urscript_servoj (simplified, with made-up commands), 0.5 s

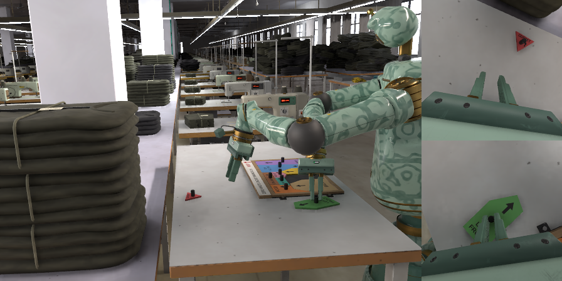R joints 87 -11 -104 90 -116 58 -18, 303 222 23, -13 46 -88, 97 26 0, 13. L joints 80 48 -73 97 97 -111 -62, 562 301 88, 25 16 -95, 58 -81 1, 28. Torso joints 310. Base. Camera 94 1424 491, 42 -88 -23, -91 -42 -3
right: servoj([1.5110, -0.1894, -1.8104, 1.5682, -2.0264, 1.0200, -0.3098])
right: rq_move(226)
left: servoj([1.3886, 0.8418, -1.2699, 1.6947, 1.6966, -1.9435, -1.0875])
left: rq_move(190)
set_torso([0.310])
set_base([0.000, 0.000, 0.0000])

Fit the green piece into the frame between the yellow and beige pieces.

right: servoj([1.6123, -0.0941, -1.7419, 1.7107, -1.9979, 1.0811, -0.2699])
right: rq_move(255)
left: servoj([1.3648, 0.7959, -1.2462, 1.6087, 1.5831, -1.8662, -1.2707])
set_base([0.000, 0.000, -0.0001])
